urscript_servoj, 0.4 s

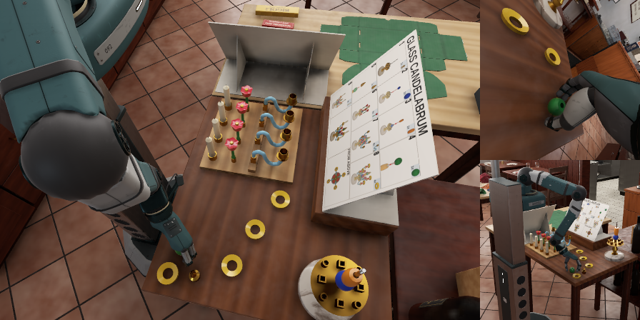R joints 52 99 112 -69 -17, 245 -231 21, -11 -14 -98, 78 -63 0, 52, tips 15 13 124, 21 80 125, 4 80 126. Torso joints 936. Base. Camera 476 -380 799, -15 50 -86, 98 21 -5
servoj([0.9122, 1.7192, 1.9585, -1.2006, -0.2887])
rq_move(117)
set_thumb([0.015, 0.013, 0.124])
set_index([0.021, 0.080, 0.125])
set_middle([0.004, 0.080, 0.126])
set_torso([0.936])
set_base([0.000, 0.000, 0.0000])

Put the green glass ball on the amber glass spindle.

servoj([0.9132, 1.7188, 1.9590, -1.2005, -0.2893])
rq_move(158)
set_thumb([0.015, 0.021, 0.125])
set_index([0.021, 0.071, 0.125])
set_middle([0.004, 0.072, 0.125])
set_base([0.000, 0.000, -0.0002])
